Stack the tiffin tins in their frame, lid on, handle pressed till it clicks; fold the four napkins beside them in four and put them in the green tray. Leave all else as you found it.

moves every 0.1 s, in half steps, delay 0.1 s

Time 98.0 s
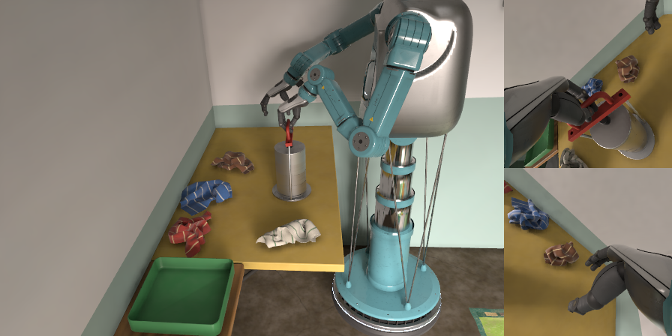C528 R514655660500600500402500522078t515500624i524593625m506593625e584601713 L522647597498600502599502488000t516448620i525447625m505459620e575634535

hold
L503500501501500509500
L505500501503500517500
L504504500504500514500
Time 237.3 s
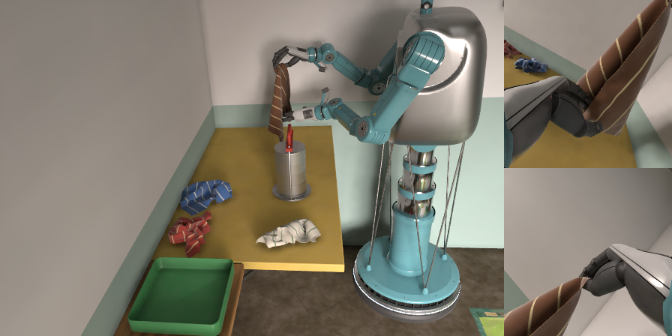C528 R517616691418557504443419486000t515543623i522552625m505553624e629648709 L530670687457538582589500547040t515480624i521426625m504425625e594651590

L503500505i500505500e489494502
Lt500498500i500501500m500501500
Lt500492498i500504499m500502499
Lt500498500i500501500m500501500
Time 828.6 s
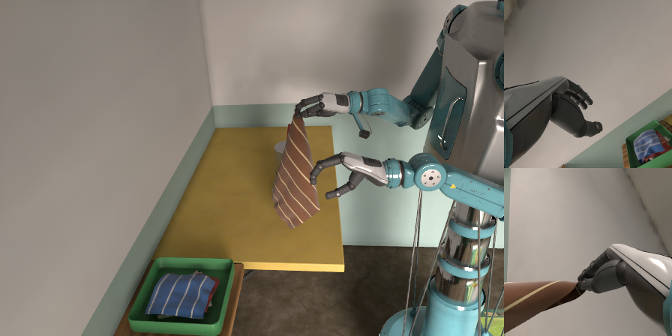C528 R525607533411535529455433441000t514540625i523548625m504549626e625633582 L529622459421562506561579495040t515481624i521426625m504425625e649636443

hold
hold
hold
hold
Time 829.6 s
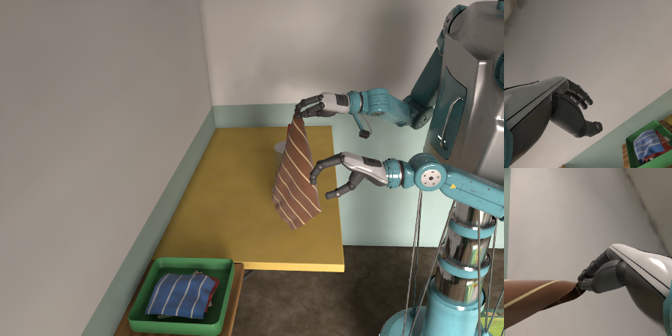C528 R525607533411535529455433441000t514540625i523548625m504549626e625633582 L529622459421562506561579495040t515481624i521426625m504425625e649636443

R465496507e469488507
R448496510
R438496513
R435496513
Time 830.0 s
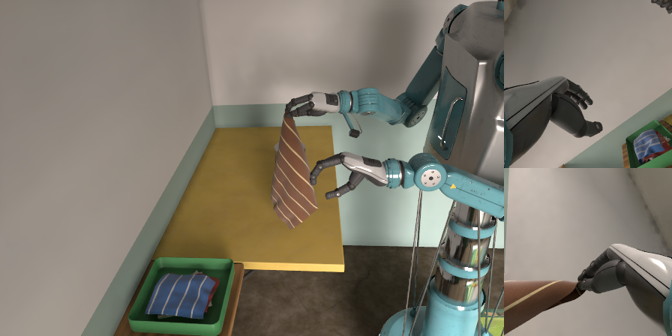C528 R516606535411535529455433441000t514540625i523548625m504549626e620631583 L529622459421562506561579495040t515481624i521426625m504425625e649636443

R435498513
R435498515
R435500515
R441500514
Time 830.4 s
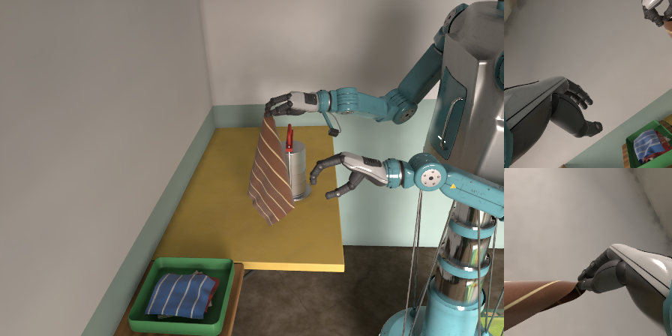C528 R502606538411535529455433441000t514540625i523548625m504549626e611627582 L529622459421562506561579495040t515481624i521426625m504425625e649636443

R447500513
R458500511
R464502510
R466504509
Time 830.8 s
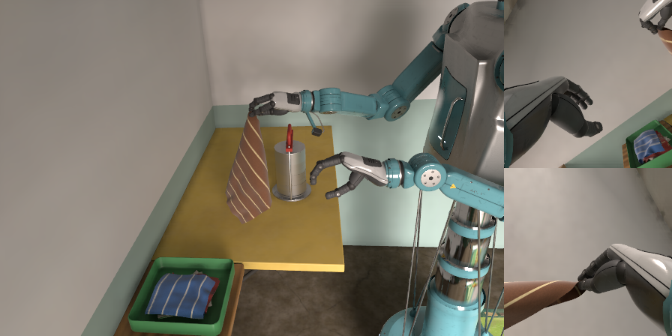C528 R491606540411535529455433441000t514540625i523548625m504549626e604623580 L529622459421562506561579495040t515481624i521426625m504425625e649636443

R466504509
R467504510
R467504510
R467508508
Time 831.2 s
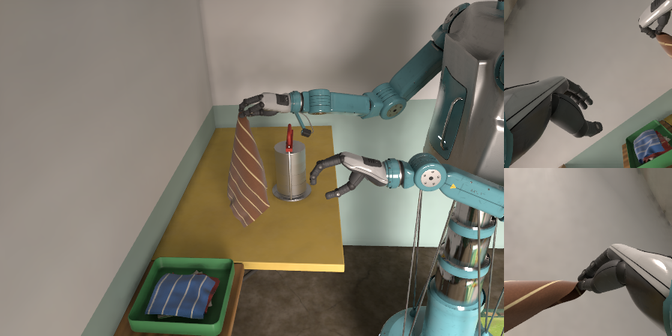C528 R484607543411535529455433441000t514540625i523548625m504549626e600621578 L529622459421562506561579495040t515481624i521426625m504425625e649636443

R469510507
R475516508
R484524505e498500485
R499532498e509510483
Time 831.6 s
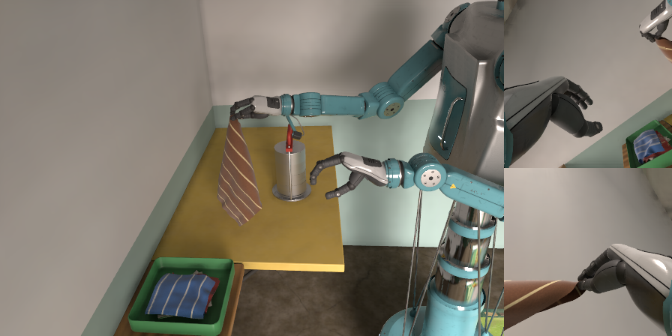C528 R478610544411535529455433441000t514540625i523548625m504549626e597619575 L529622459421562506561579495040t515481624i521426625m504425625e649636443

R512536493
R518536492
R518534492e525520483
R520534491e521516488
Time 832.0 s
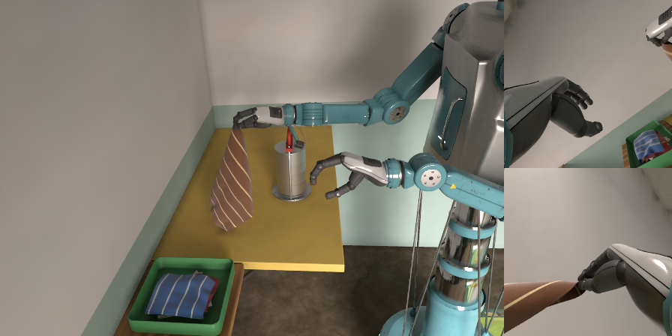C528 R480617543411535529455433441000t514540625i523548625m504549626e600622571 L529622459421562506561579495040t515481624i521426625m504425625e649636443

R520534491e521516492
R520534491e520514495
R519530489e517512497
R512518493e512506500
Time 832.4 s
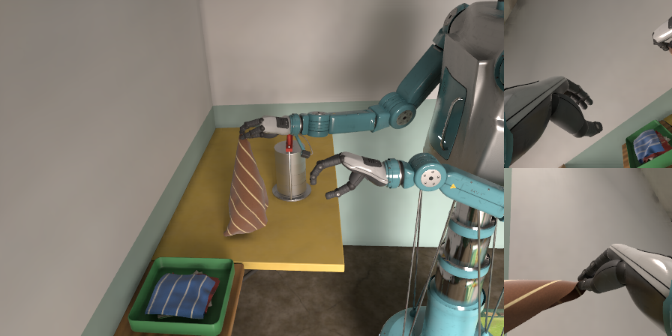C528 R484624541411535529455433441000t514540625i523548625m504549626e605625569 L529622459421562506561579495040t515481624i521426625m504425625e649636443

hold
hold
hold
hold
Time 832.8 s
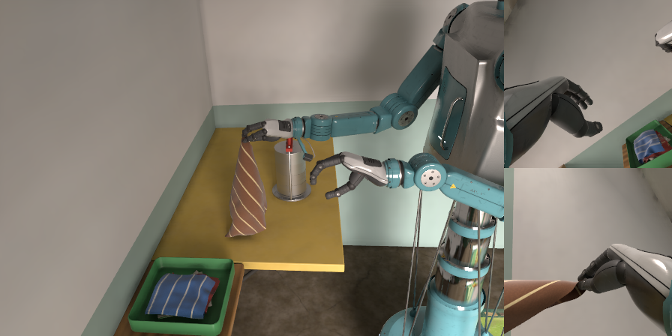C528 R485626540411535529455433441000t514540625i523548625m504549626e606626569 L529622459421562506561579495040t515481624i521426625m504425625e649636443

hold
hold
hold
R510516497e508504505
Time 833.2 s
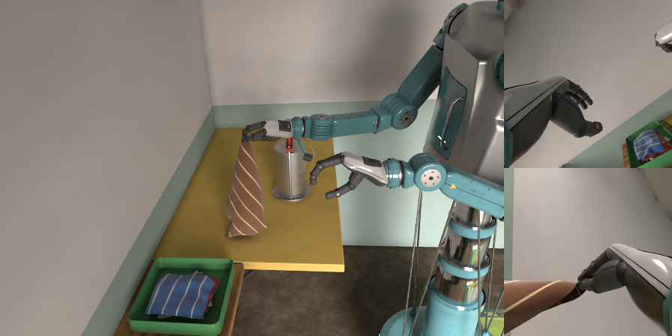C528 R485626540411535529455433441000t514540625i523548625m504549626e606626569 L529622459421562506561579495040t515481624i521426625m504425625e649636443

R520530491503500501500e513508513
R528536488e514508520
R527532486502498499500e512506521
R527532486503498498500e514508512
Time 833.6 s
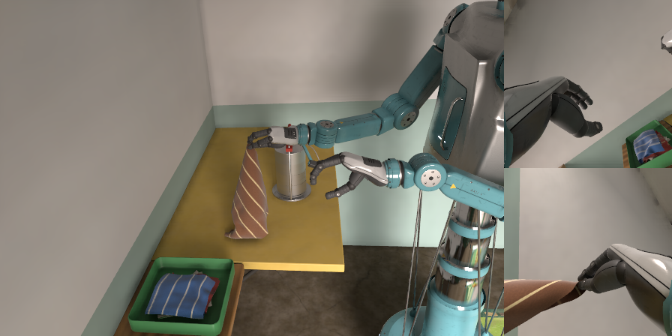C528 R490632538411534529455434440000t514540625i523548625m504549626e608627571 L529622459421562506561579495040t515481624i521426625m504425625e649636443

R529534485503498498500
R529534485504498500500
R530530487504498500500
R530532487506498499500
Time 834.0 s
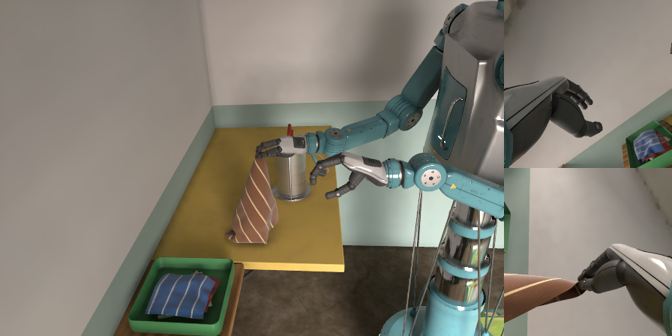C528 R496639535411534529455436437000t514540625i523548625m504549626e612629573 L529622459421562506561579495040t515481624i521426625m504425625e649636443

R529530485506498499500
R529532485505498497500
R529532485505498497500
R528532488508498498500
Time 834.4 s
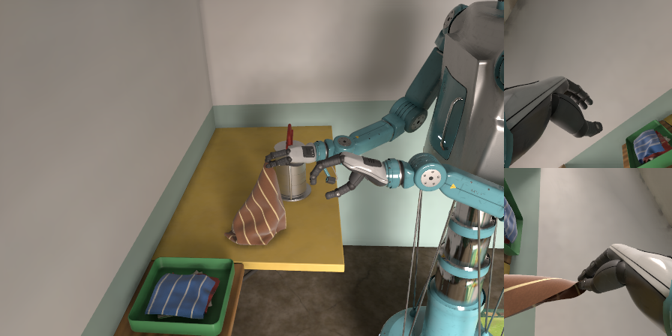C528 R502645532411535529455440434000t514540625i523548625m504549626e616631573 L529622459421562506561579495040t515481624i521426625m504425625e649636443

R525530487508496498500
R525532487508496498500
R526532489508496498500
R525530487510496497500
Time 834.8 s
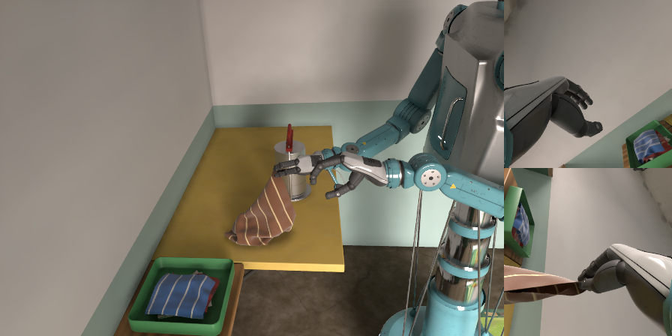C528 R508652529411534529456444430000t514540625i523548625m504549626e619633573 L529622459421562506561579495040t515481624i521426625m504425625e649636443

R525528487511494496500
R525530487512494497500
R523530488512494497500
R524530490513492495500
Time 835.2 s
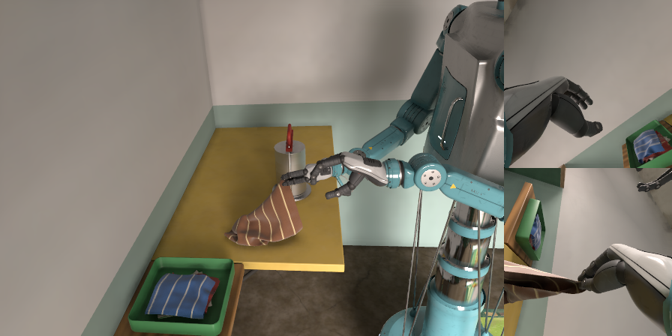C528 R513658526410534528458451423000t514540625i523548625m504549626e622634574 L529622459421562506561579495040t515481624i521426625m504425625e649636443

R526530489515492494500
R526530489516492495500
R523528488516492495500
R518524492514492496500
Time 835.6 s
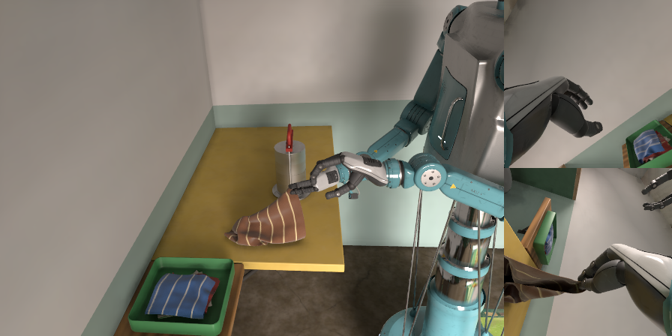C528 R518665524410535526461462416000t514540625i523548625m504549626e626635574 L529622459421562506561579495040t515481624i521426625m504425625e649636443

R512516493510494497500
R507510496
hold
hold
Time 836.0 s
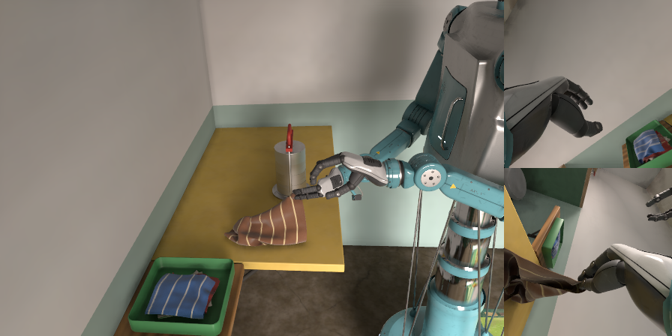C528 R521668523410535525463468413000t514540625i523548625m504549626e627636574 L529622459421562506561579495040t515481624i521426625m504425625e649636443

hold
hold
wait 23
R508508498506496499500
R515518494514494496500
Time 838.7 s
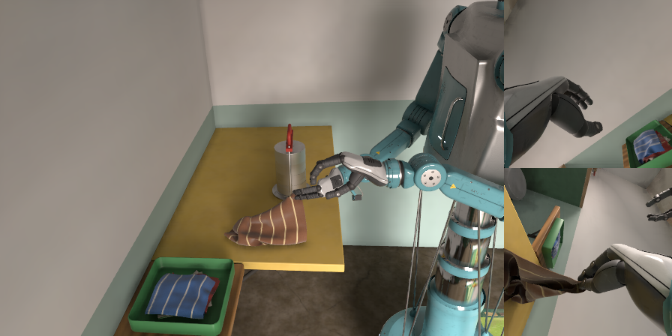C528 R521668523410535525463467413000t514540625i523548625m504549626e627636574 L529622459421562506561579495040t515481624i521426625m504425625e649636443

R522524490520492495500
R526528485524488493500e512504497
R526530485525488495500e502500508
R526532485526488494500e495498512
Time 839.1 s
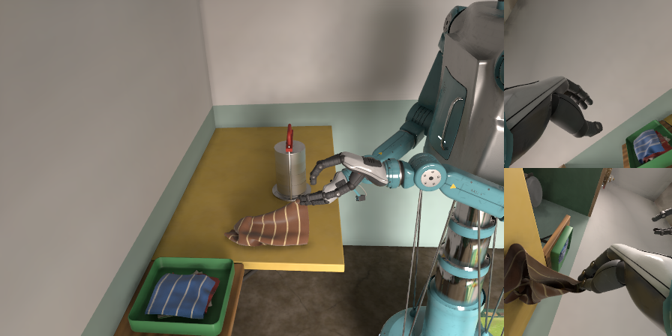C528 R525673520410535524468481407000t514540625i523548625m504549626e630636573 L529622459421562506561579495040t515481624i521426625m504425625e649636443

R526532485525488492500
R528530484525488492500
R529530485526488494500
R529532485526488494500
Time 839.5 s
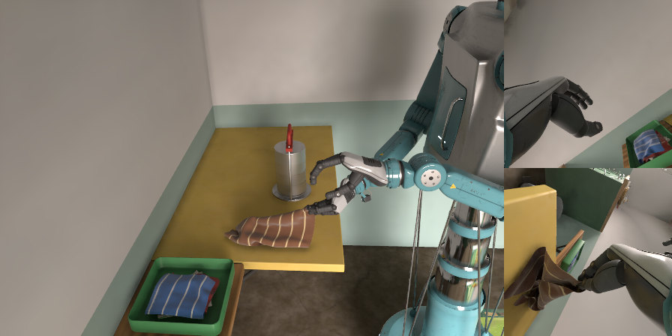C528 R531679517409535523476500403000t514540625i523548625m504549626e629636576 L529622459421562506561579495040t515481624i521426625m504425625e649636443

R527530486526490494500
R525528487526490494500
R523524488525490495500
R522524487523490496500
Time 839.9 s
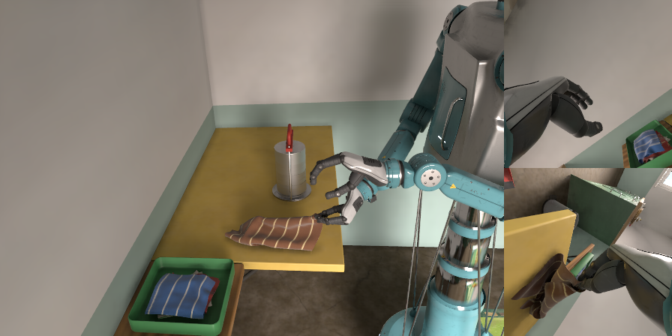C528 R537685514409534522484520403000t514540625i523548625m504549626e625635578 L529622459421562506561579495040t515481624i521426625m504425625e649636443

R522522487523490496500
R524522486523490496500
R524524486523490496500
R524522486523492496500
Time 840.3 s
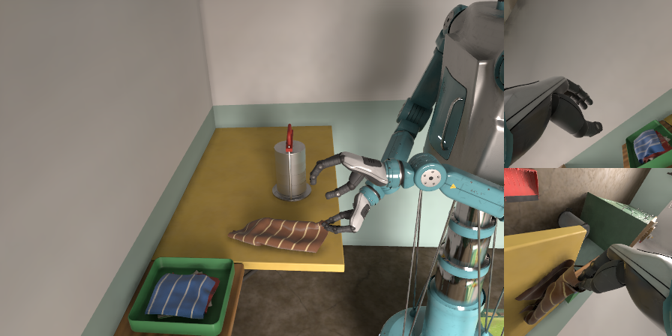C528 R542690511408533521492537408000t514540625i523548625m504549626e623634577 L529622459421562506561579495040t515481624i521426625m504425625e649636443

R524522486523492496500
R524522486521492497500
R522522487520492498500
R522520487520494498500
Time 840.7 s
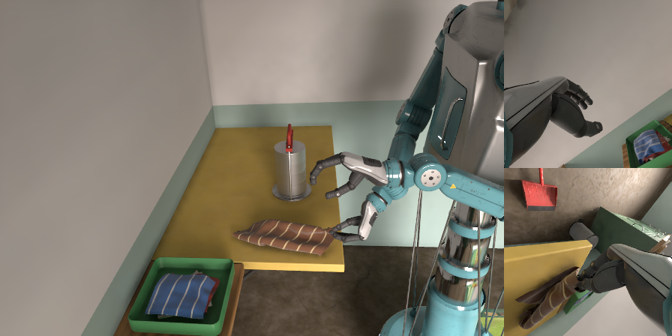C528 R547695508408532521499553415000t513540625i523548625m504549626e621634574 L529622459421562506561579495040t515481624i521426625m504425625e649636443

R521518488517494497500
R521516488515494498500
R518516492515496498500
R519516489513496499500
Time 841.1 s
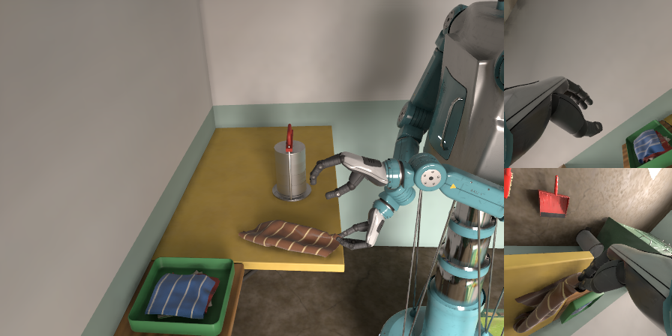C528 R551699505407530521503563423000t513540625i523548625m504549626e621634569 L529622459421562506561579495040t515481624i521426625m504425625e649636443

R519516489513496499500
R519516489513496499500
R515512491512498500500
R510508494509498499500
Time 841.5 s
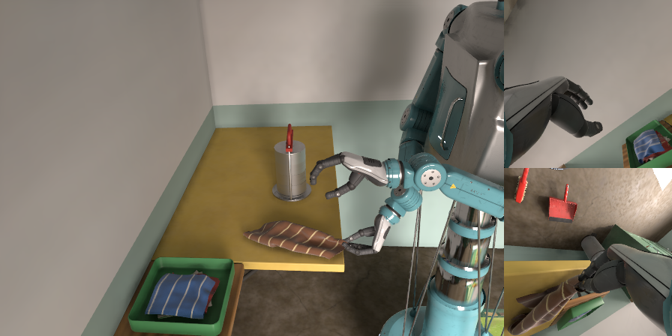C528 R555703503407529521506571429000t513541625i523548625m504549626e622634565 L529622459421562506561579495040t515481624i521426625m504425625e649636443

R505504497
hold
hold
hold
hold
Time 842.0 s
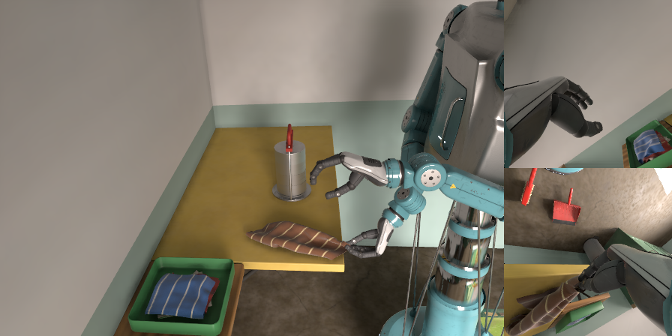C528 R557704502407528521507573432000t513541625i523548625m504549626e622634563 L529622459421562506561579495040t515481624i521426625m504425625e649636443

hold
R500496500492502502500
R500492500482504501500
R501488502475508501500
R499484503470510501500
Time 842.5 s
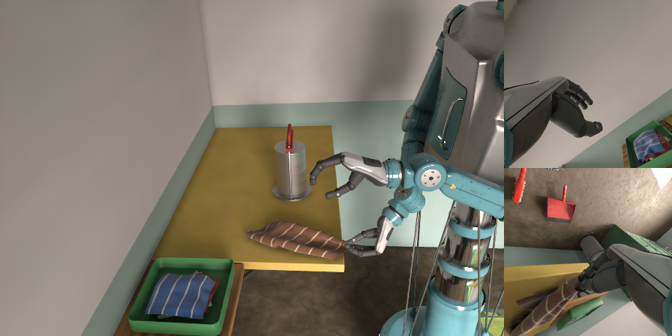C528 R557703502407529521505567426000t514541625i523548625m504549626e623635565 L529622459421562506561579495040t515481624i521426625m504425625e649636443

R499482503467510503500
R498480501467510503500
R499480503467510503500
R499482505469512502500
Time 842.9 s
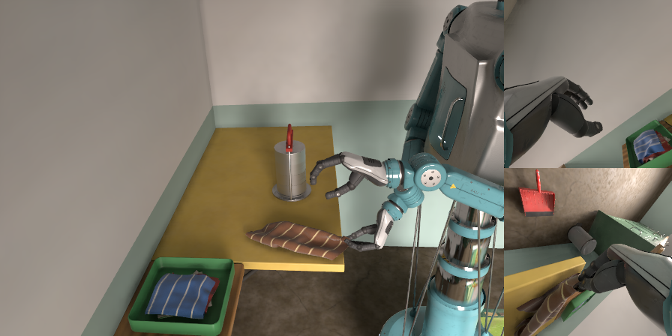C528 R556699502408533521497548412000t514540625i523548625m504549626e627636570 L529622459421562506561579495040t515481624i521426625m504425625e649636443

R499480505469512502500
R499478505467512503500
R499480505467512503500
R500478504469512502500
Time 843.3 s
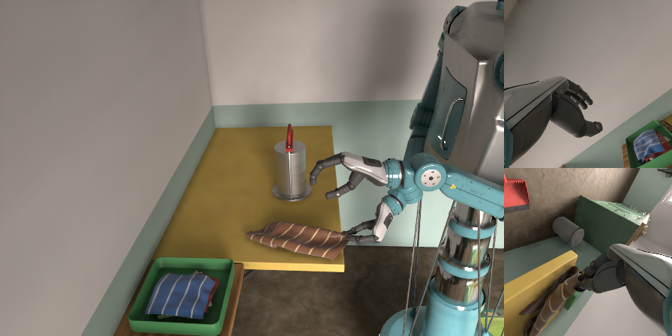C528 R556695504409537521488525404000t514541625i523548625m504549626e632637573 L529622459421562506561579495040t515481624i521426625m504425625e649636443

R500478504469512502500
R499478505467514503500
R499478505469514502500
R500476507469514502500
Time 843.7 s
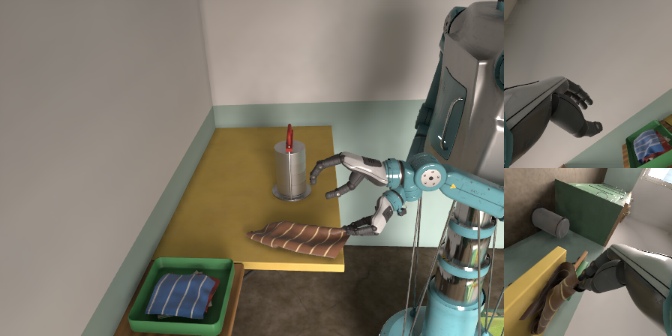C528 R556690505411540520479502402000t514541625i523548625m504549626e637638575 L529622459421562506561579495040t515481624i521426625m504425625e649636443

R498476508469514502500
R499478510469514502500
R499476510469516502500
R501474509469516502500
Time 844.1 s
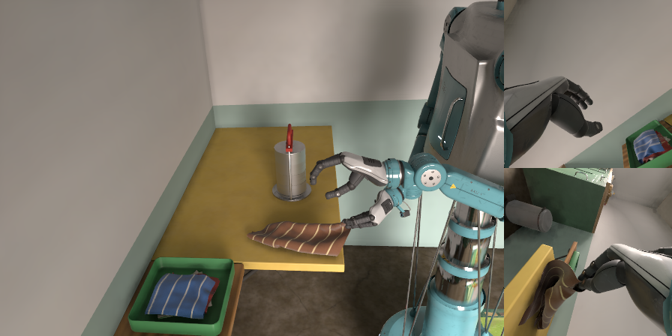C528 R556685507412544520469479407000t514541625i523548625m504549626e640638576 L529622459421562506561579495040t515481624i521426625m504425625e649636443

R499474510469516502500
R498474513469518502500
R499472514470518501500
R499470514470516501500
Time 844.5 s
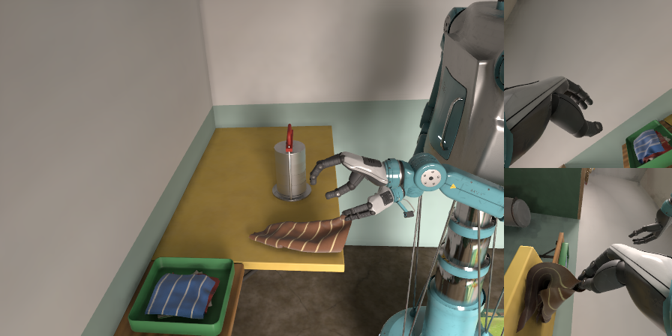C528 R556680509414547520458459419000t514541625i523548625m504548626e642638577 L529622459421562506561579495040t515481624i521426625m504425625e649636443

R499470514470516501500
R499468514470518501500
R500468516473518502500
R500468516475518501500
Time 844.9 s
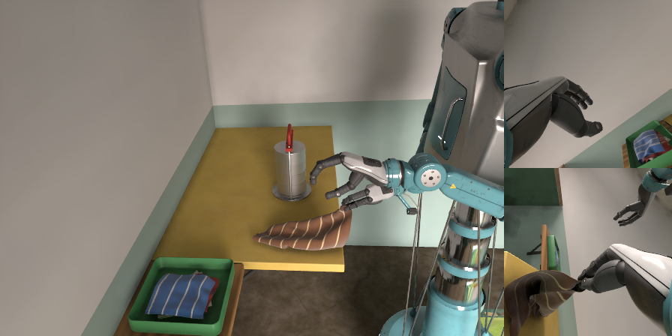C528 R556673512416551520449442436000t514541625i523548625m504548626e644638578 L529622459421562506561579495040t515481624i521426625m504425625e649636443

R500468519478516502500
R500468519479514501500
R501470521481514500500
R501470521482514501500
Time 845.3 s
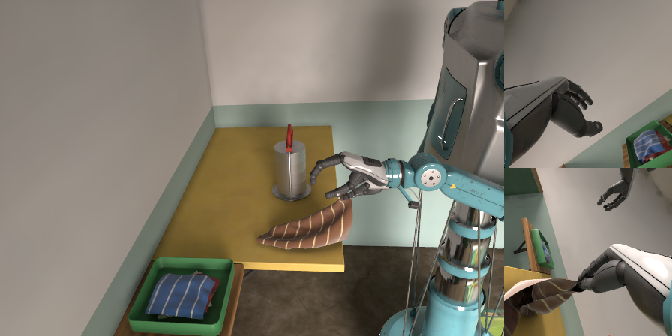C528 R556666517419554521443433453000t514541625i523548625m504548626e648638578 L529622459421562506561579495040t515481624i521426625m504425625e649636443

R501470521482514501500
R499470522482514501500
R499470522483514499500
R501470521484512500500
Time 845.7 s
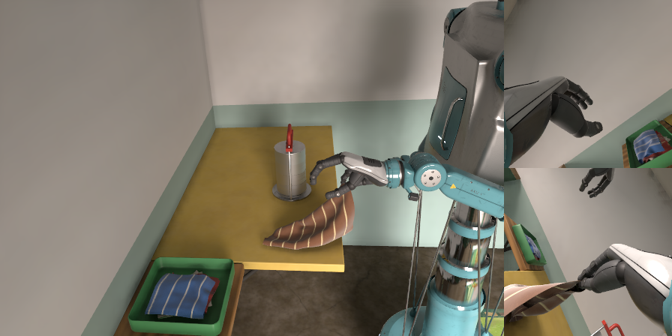C528 R556660521421557521439427468000t514541625i523549625m504548626e651638578 L529622459421562506561579495040t515481624i521426625m504425625e649636443

R500476516487510501500
R500484512491508501500
R500490507
hold
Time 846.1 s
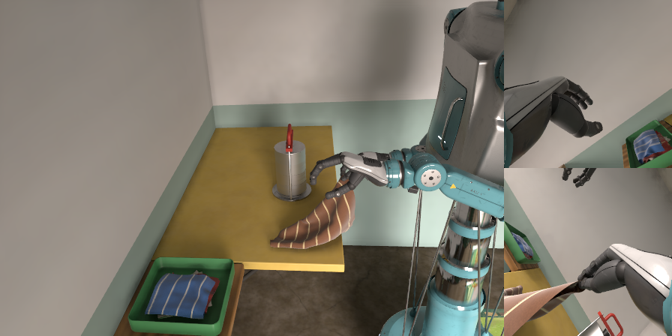C528 R556655524422559522437425479000t514541625i523549625m504548626e653638578 L529622459421562506561579495040t515481624i521426625m504425625e649636443

R500500500500502500500
hold
hold
R500500493500494500500 L505512488503506501500
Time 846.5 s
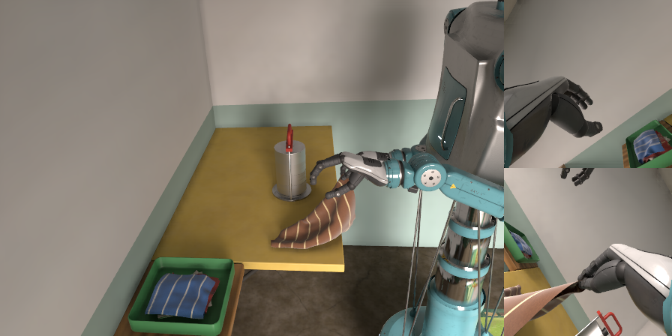C528 R556655525422559522437425479000t514541625i523549625m504548626e653638578 L529622459421562506561579495040t515481624i521426625m504425625e649636443

R499498487503490501500 L509528476504510500500t500501500i500499500m500499500
R497496479505486501500 L511542463509514499500
R495496475505482501500 L514548457512518500500
R494496474505480501500 L517552458513518499500t500501500i500499500
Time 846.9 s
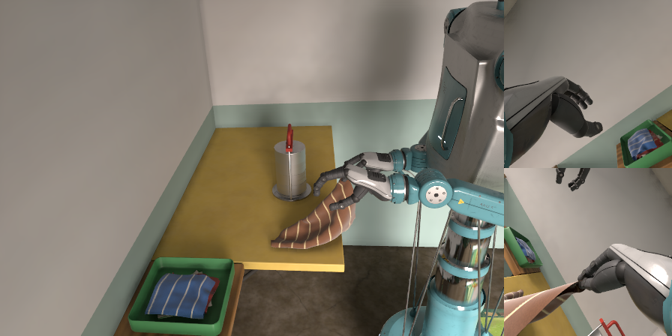C528 R556655521420558517439425472000t514541625i523549625m504548626e652638579 L531629454422561516561579494041t515481624i521425625m504425625e651634432

R495494473505480501500 L519554461515516498500t500501500i500499500m500499500
R495494473505480501500 L521556464515512498500
R494496474505480501500e475496517 L522558471515508498500
R495496475505480501500 L524560481519504496500
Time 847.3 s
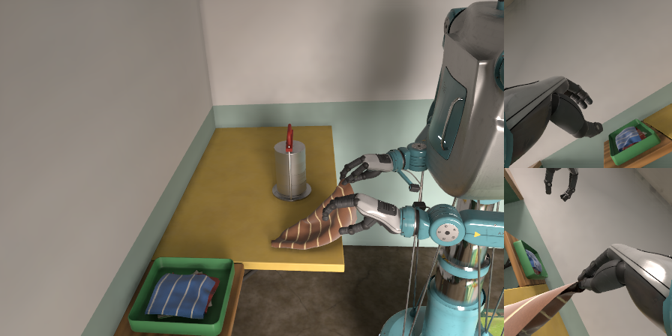C528 R554653515418557508445426461000t514541625i523548625m504548626e649638581 L536640446425559531561579496043t515482624i521424625m504424625e654625412

R495496475505482501500 L528562493519502493500
R495496475505482501500 L532560500521496492500
R496496477505482501500 L534560503524490493500
R497498479504484502500 L534558510525486492500
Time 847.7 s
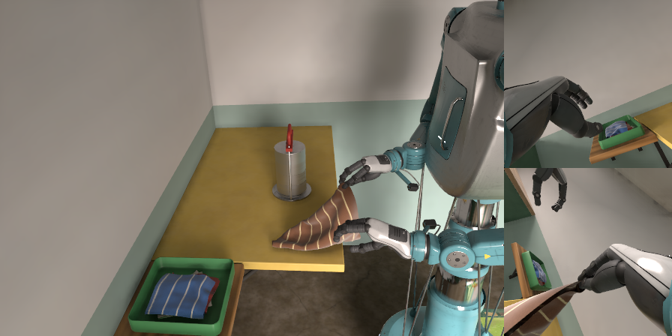C528 R553653509417556499452428450000t514541625i523548625m504548626e644637583 L542653445428557539564576508043t515482624i521424625m504424625e657622410

R495498480504486502500 L534556515525484492500
R495498480504486502500 L533554517527482491500
R494498482504486502500 L532550518527480491500
R495498484504488500500 L531548521526480489500
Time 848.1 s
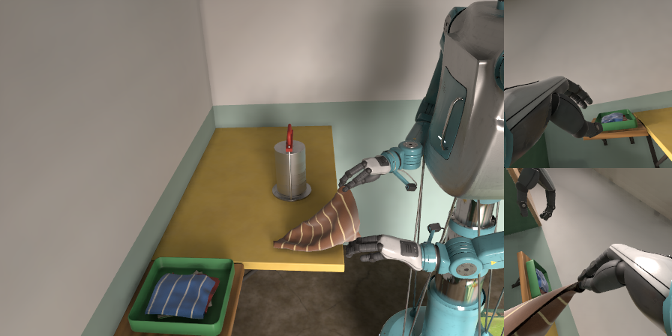C528 R552652504416554492459428443000t514541625i523548625m504549626e641636584 L549665448426554541566568531043t515482624i521424625m504424625e663625421

R497498483504488500500 L531548521526480489500
R495496480504486502500 L532548523527482491500
R495498480504486502500 L531546526525482492500
R495498480504486502500 L530544527525484492500
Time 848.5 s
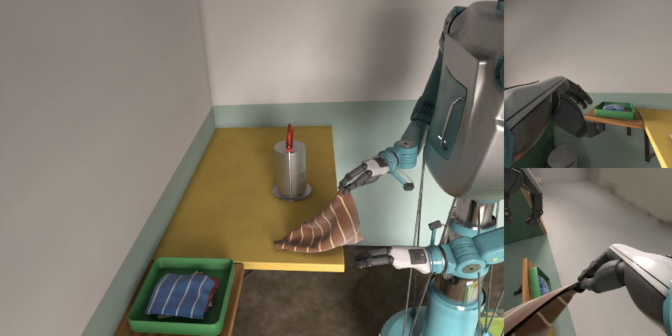C528 R551652500417554486466430437000t514541625i523548625m504549626e637636585 L556675453424551541565555553043t515482624i521424625m504424625e667627434

R495498480504486502500 L527542530524486493500
R493496481504486502500 L526538531521488492500
R493496481504486502500 L525534534521488492500
R494496482502486503500 L522532538519488493500e498502524
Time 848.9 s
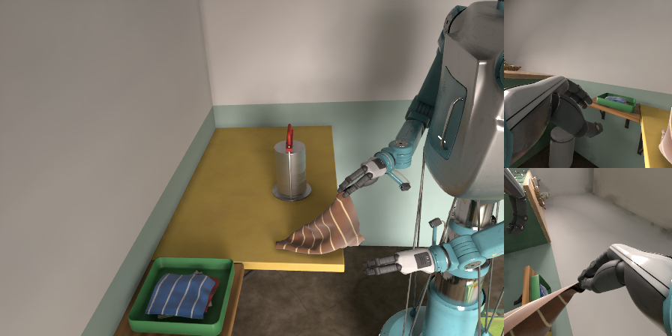C528 R550651496418553479473431432000t514541625i523548625m504549626e633635585 L562683459422548541561541568043t515482624i521424625m504424625e668628443

R494498482502488503500 L522530541519490493500e495504515
R494498482504488502500 L522530538518490494500e495504515
R494496482504488502500 L522528541518490494500e493504516
R494496485502488503500 L521526543518492494500e492504514
